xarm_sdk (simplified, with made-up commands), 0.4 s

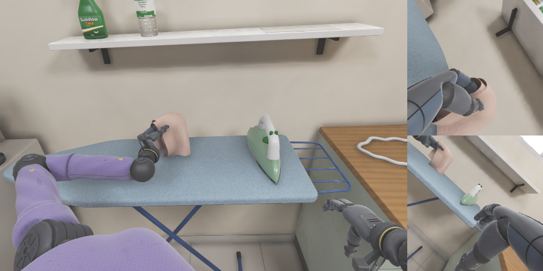R 612 -74 929, 24 30 -92, 59 71 38, 83, tips 17 -11 104, 26 92 106, 7 92 106. L 535 504 1022, 98 11 19, 6 -97 25, 0, tips 17 -32 107, 26 -47 108, 7 -47 108. Camera 143 -130 1420, 58 63 -51, 72 -70 -5
right.set_servo_cartesian([611.8, -73.6, 929.0, 157.4, -0.3, 140.1])
right.set_gripper_position(850)
right.move_thumb(16.7, -11.1, 104.1)
right.move_index(26.3, 92.3, 106.1)
right.move_middle(7.2, 92.3, 106.1)
left.set_servo_cartesian([535.1, 504.0, 1022.0, 52.9, -72.0, 132.2])
left.set_gripper_position(1)
left.move_thumb(17.2, -31.8, 106.6)
left.move_index(26.3, -47.5, 108.1)
left.move_middle(7.2, -47.5, 108.1)

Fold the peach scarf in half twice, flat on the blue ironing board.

right.set_servo_cartesian([611.7, -73.8, 929.1, 157.4, -0.4, 140.1])
right.move_thumb(16.7, -11.2, 104.1)
right.move_index(26.3, 92.7, 106.1)
right.move_middle(7.2, 92.4, 106.1)
left.set_servo_cartesian([531.2, 498.3, 1020.6, 68.9, -59.4, 114.7])
left.set_gripper_position(0)
left.move_thumb(21.9, -71.1, 83.2)
left.move_index(26.3, -20.0, 89.6)
left.move_middle(7.2, -30.0, 98.6)
